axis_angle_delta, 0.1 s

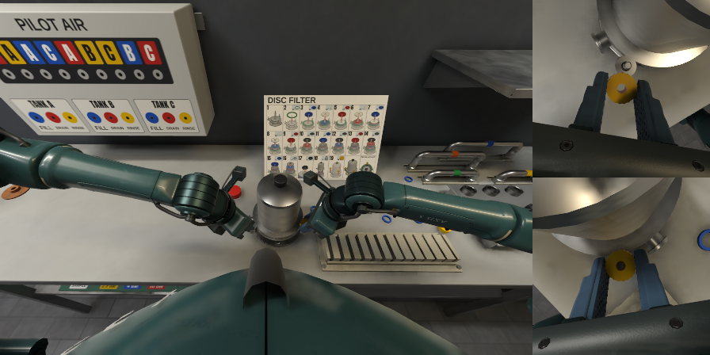R 381 -109 83, 22 33 -92, 86 -51 2, 26. L 368 59 106, 29 -27 -92, -68 -73 0, 27. Base. Head 0 47. Camera 108 0 555, 68 0 -73, 0 -100 0

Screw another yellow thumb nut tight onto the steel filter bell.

right position: 0.0 0.0 -0.4; rotation: -0.58 0.81 -0.13 0.4; gripper: 0.0
left position: 1.0 -1.4 -0.6; rotation: -0.47 0.75 -0.47 0.1; gripper: 0.0
